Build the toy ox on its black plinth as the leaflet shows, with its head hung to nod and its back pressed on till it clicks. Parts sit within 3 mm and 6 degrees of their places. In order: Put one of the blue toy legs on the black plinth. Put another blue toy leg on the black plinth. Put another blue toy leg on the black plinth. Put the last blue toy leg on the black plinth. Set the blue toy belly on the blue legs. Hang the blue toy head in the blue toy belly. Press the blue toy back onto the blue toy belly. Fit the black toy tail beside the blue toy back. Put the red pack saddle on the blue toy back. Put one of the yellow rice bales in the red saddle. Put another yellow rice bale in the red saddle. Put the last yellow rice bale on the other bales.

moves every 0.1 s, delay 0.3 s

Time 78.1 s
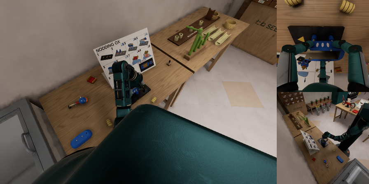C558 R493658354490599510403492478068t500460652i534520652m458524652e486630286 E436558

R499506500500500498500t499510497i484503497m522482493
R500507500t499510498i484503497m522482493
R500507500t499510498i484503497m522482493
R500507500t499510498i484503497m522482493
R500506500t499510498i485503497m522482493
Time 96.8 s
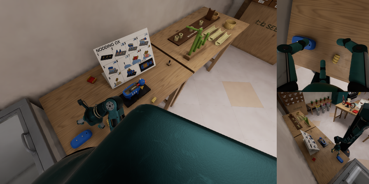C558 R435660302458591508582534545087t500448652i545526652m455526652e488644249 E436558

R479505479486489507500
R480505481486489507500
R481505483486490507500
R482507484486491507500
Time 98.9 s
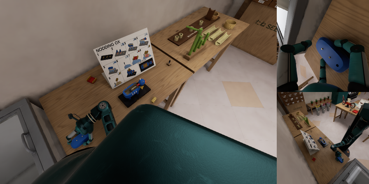C558 R415676281447570452552571547073t500456652i539523652m460523652e481642257 E436558

Rt500516496i480488494m520488494
Ri480488493m520488493
hold
hold
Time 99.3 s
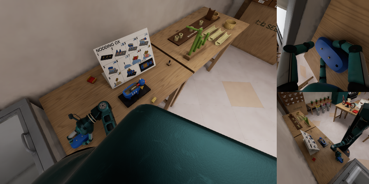C558 R415677281447570453552571547059t500466651i534520652m465520652e481642257 E436558

Ri481489494
Rt500499500
Ri482489494m519489494
Rm518489494
Ri481489494m519489494
Rt500501500
R500498500
R500490500
R500483501502500500500
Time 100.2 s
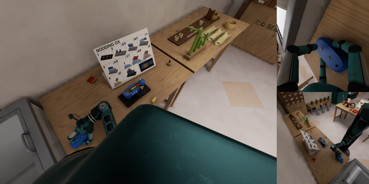C558 R415677281447570453552571547052t500475648i534519652m466520652e481642257 E436558

R497481507508500501500t500499500
R494483514515500503500i482490494m518489494
R493486520519499504500
R493490522521499504500i481489494m519489494
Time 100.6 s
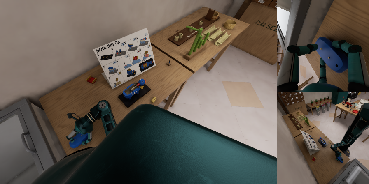C558 R415673282447571453553570548052t500476648i534519652m466520652e482642257 E436558

R493492523523499503500t500501500
R493493523523498503500
R494493524523497503500
R494494524524497502500
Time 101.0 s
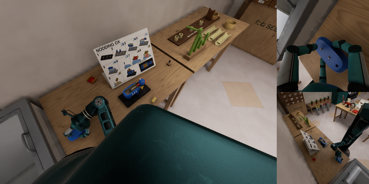C558 R412668290444578473549558565052t500475648i534519652m466520652e481642258 E436558

R495495525524496501500t500499500
R496496525524496500500i482490494m518489494
R497496526524495499500
R497497527525494498500i481489494m519489494
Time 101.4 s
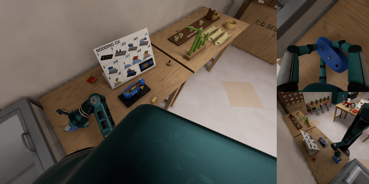C558 R410665299442581495545537581052t500476648i534519652m466520652e479641259 E436558

R498497528525493496500t500501500
R500498529525493495500
R502498530525492493500
R504499531526491492500
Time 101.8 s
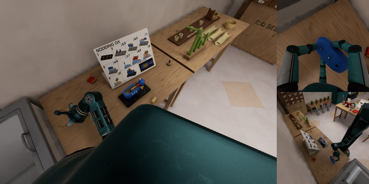C558 R408663313441578523537501593052t500475648i534519652m466520652e478641261 E436558

R506499532525490489500t500499500
R509499532525489487500i482490494m518489494
R511499532524488484500m518490494
R514499532524487482500i482489494m519489494
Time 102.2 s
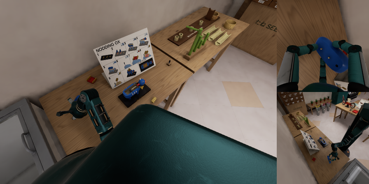C558 R408662324444572541526468591052t500476648i534519652m466520652e475640263 E436558

R517497532523486480500t500501500i481489494
R521496530521485478500
R524495527519485475500
R527492525518485474500
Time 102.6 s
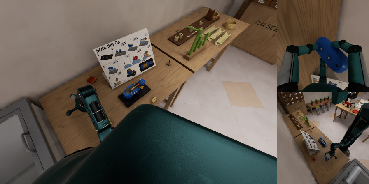C558 R414662341449564558497431572052t500475648i534519652m466520652e473638267 E436558

R530490521516484473500t500499500
R532488518513484472500i482490494m518489494
R533487514511485471500m518490494
R533486511509485471500m519489494
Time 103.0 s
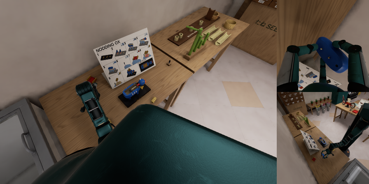C558 R424660353457562566457422545052t500476648i534519652m466520652e471636270 E436558

R533487508506486472500t500501500i481489494
R533487506504487472500
R533488504502487472500
R532489502501488473500
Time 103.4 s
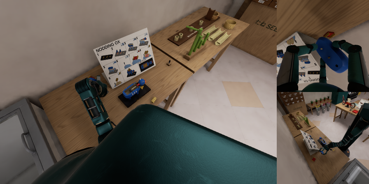C558 R438655359467567567420443518052t500475648i534519652m466520652e471635272 E436558

R531491501500489473500t500499500
R530492500499490473500i482490494m518489494
R529493499497491474500m518490494
R529494499496491474500m519489494
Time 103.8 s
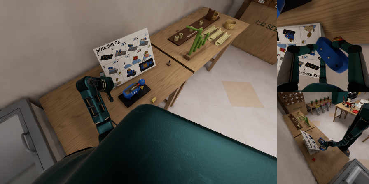C558 R453650361483575564402479498052t500476648i534519652m466520652e472635273 E436558

R528495499495491474500t500501500i481489494
R527495498495492475500
R527496498494492476500
R527497498493492476500
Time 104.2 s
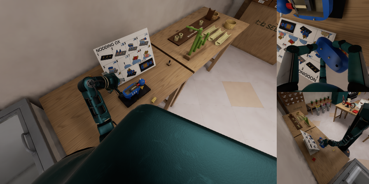C558 R464647361502579561402513486052t500475648i534519652m466520652e473636272 E436558

R527499498492493476500t500499500
R526500498492493476500i482490494m518489494
R525502498492494477500m518490494
R524505497492495479500i482489494m519489494
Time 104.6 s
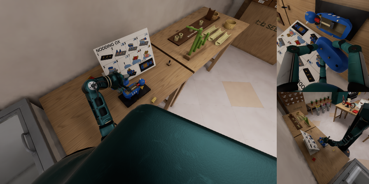C558 R478645360527580554418548469052t500476648i534519652m466520652e474637270 E436558

R517511498494496485500t500501500i481489494
R508516499497498492500
R502513500
R500505500
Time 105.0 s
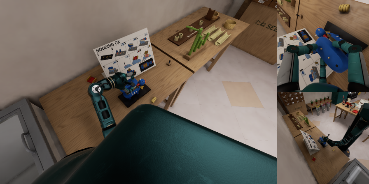C558 R490646359548573548442568455052t500475648i534519652m466520652e477639267 E436558

Rt500499500
Ri482490494m518489494
Rm518490494
R500502500499500500500i482489494m519489494
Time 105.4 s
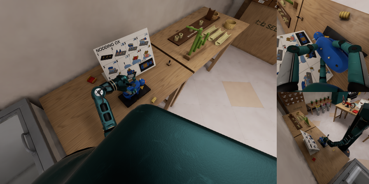C558 R492650359553571547448570452052t500476648i534519652m466520652e478639265 E436558

R500504500t500501500i481489494
R500506500
R500506500500499501500
R500506500
R500506500500500500500t500499500
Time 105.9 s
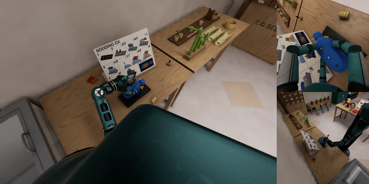C558 R492651359552572546448570451052t500475648i534519652m466520652e478639265 E436558

R500506500i482490494m518489494
R500505500m518490494
Ri481489494m519489494
R500504500t500501500
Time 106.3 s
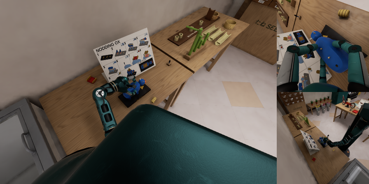C558 R492654359552572547447570451052t500475648i534519652m466520652e478640264 E436558

hold
R500504500
hold
Rt500499500
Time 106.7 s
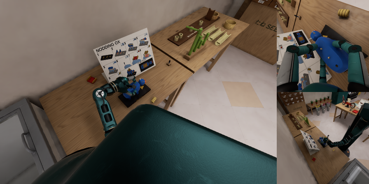C558 R492654359552572547447570451052t500475648i534519652m466520652e478640265 E436558

R500501500t500494502i488493497m513493497
R500500500t500483504i499500500m501500500
R500499500t500478504i508504501m493504501
Rt500482502i509505500m491505500
Ri509505500m491505500
Ri504502500m496502500
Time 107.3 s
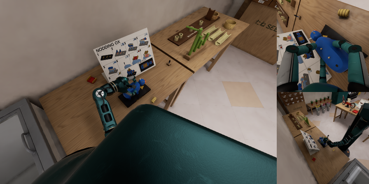C558 R492654359552572547447570451057t500469650i534520652m465520652e478640264 E436558

hold
hold
R500492500
R500483500t500503500i498499500m502499500
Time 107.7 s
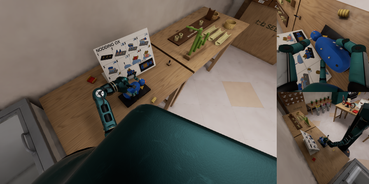C558 R492654359552572546448570451083t500451652i543525652m457525652e478640264 E436558

R500476500t500509500i493496500m507496500
R501472499t500512500i490494500m510494500
R500473500t500512500i490494500m510494500
R500479500t500512500i490494500m510494500
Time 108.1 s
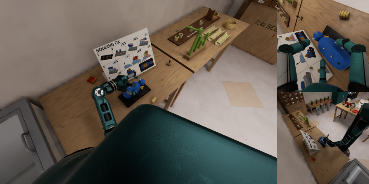C558 R492650359552572546448570451080t500452652i542525652m458524652e478639265 E436558

R500489500t500512500i490494500m511494500
R500496500t500512500i490494500m511494500
Rt500505500i490494500m509495500
Rt500504500i495497500m505497500
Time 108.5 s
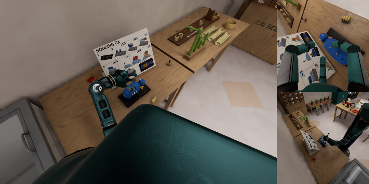C558 R492640359552572546447570451051t500468653i530518652m470518653e477638268 E436558

Rt500501500i499499500m501499500
Rt500507498i494497497m507496497
Rt500501500i498499500m501499500 B500500503
B499500509
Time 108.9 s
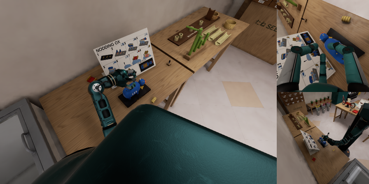C558 R492639359552572546447570451031t500477653i521512653m479512653e477638268 E436558

B498500516
B497500523
B496500529
B496500536
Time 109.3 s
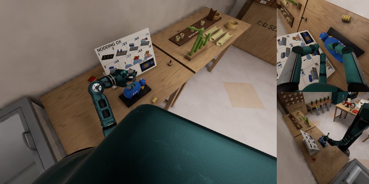C558 R492639359552572546448570451027t500479652i519511652m481511652e477638268 E436558

R499500500 B495500542
B494500547
B493500552
B493500558
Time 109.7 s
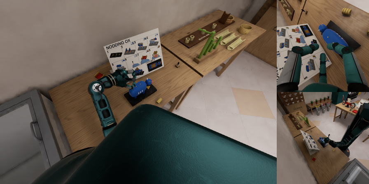C558 R492639359552572546448570451027t500478652i519511653m481511653e477638268 E436558

B493500563
B492499567
R499500500 B491499571
B491499574
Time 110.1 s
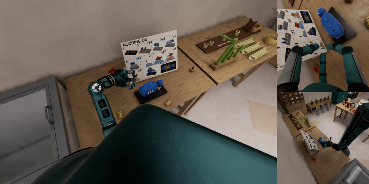C558 R492639359552572546447570451027t500478652i519511653m481511653e477638269 E436558

B491499577
B490499580
B490499583
B490499584
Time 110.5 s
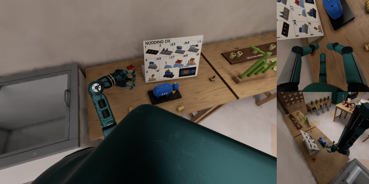C558 R492639359552572546448570451027t500478652i519511653m481511653e477638268 E436558

B489499586
B489499586
B489499587
B490499586
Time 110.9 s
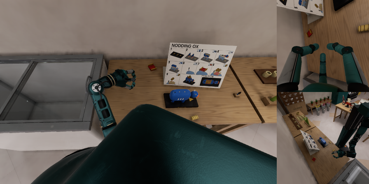C558 R492639359552572546448570451027t500478652i519511653m481511653e477638270 E436558

B490499585
B490499584
B490499583
B490499581
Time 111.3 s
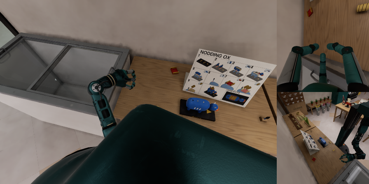C558 R492639359552572546448570451027t500478652i519511653m481511653e476638269 E436558

B490499578
B491499573
B492499570
R500500500 B492499566
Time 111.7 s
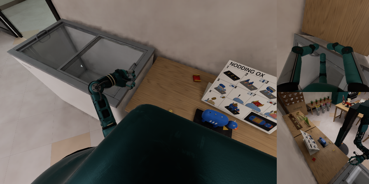C558 R492639359552572546448570451027t500478652i519511653m481511653e477638270 E436558

B492499562
B493499557
B494499552
B495499546
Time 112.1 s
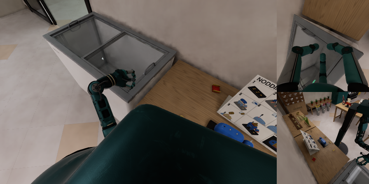C558 R492639359552572546448570451027t500478652i519511653m481511653e477638269 E436558

B495499540
R501500501 B496499534
B497499528
B498499522
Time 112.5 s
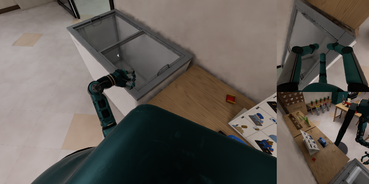C558 R492639359552572546448570451027t500478652i519511653m481511653e477638269 E436558

R500500500 B498499516
B499500509
R501500500 B499500502
B496500494
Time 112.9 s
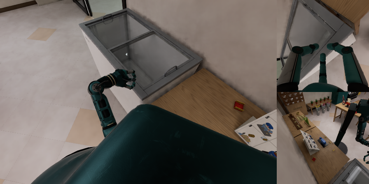C558 R492639359552572546448570451027t500478652i519511653m481511653e477638269 E436558

B491500485
B485500474
B479500464
R503499499 B474501455
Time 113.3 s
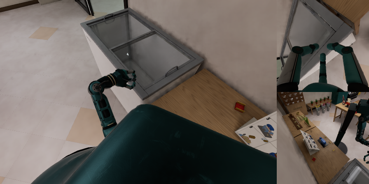C558 R493639359552572546448570451027t500478652i519511653m481511653e477638268 E436558

B469501446
B464502439
R501500500 B460502432
B457503426
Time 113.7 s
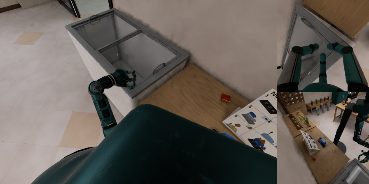C558 R493639359552572546448570451027t500478652i519511653m481511653e475638268 E436558

B454504422
B451504418
B449505417
B448505415
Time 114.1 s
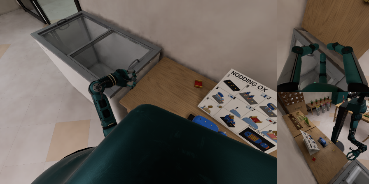C558 R493639359552572546448570451027t500478652i519511653m481511653e474638268 E436558

B447505415
B447505416
B447505417
B449505420
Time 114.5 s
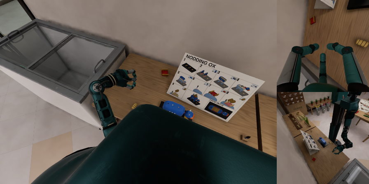C558 R493639359552572546447569451027t500478652i519511653m481511653e473638268 E436558

B451505424
B453504428
R499500499 B456504434
B460503438
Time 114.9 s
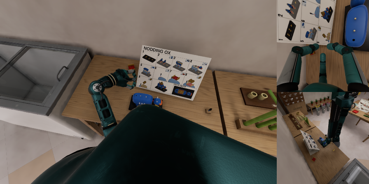C558 R493639359552572546447569451027t500478652i519511653m481511653e473638268 E436558

B464503446
R498500500 B468502453
B474502460
B479502467
